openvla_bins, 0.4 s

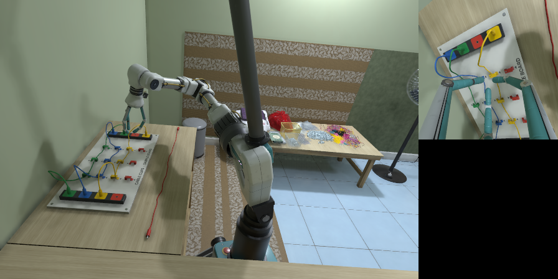R -390 -45 1253, -29 82 50, 58 56 -59, 23, tips 0 -18 199, 16 9 199, -16 9 199. Base. Camera 732, 8 -87 -49

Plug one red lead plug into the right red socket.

160 115 160 110 210 185 34 128 128 128 128 128 128 128 128 128 128 128 128
